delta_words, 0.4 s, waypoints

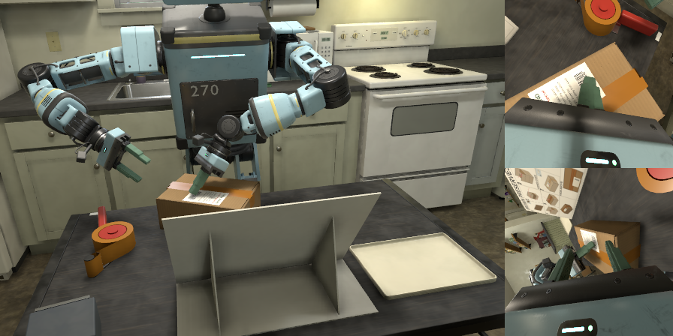R -325 415 999, 80 54 -27, -51 84 17, 60. L -184 491 1014, -54 78 -30, -49 0 87, 0. Base. Camera 1362, -1 39 92, 100 3 0

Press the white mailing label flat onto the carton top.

R right 1 L right 40 down 3 near 13 tipaway 0 open 1 B500500500
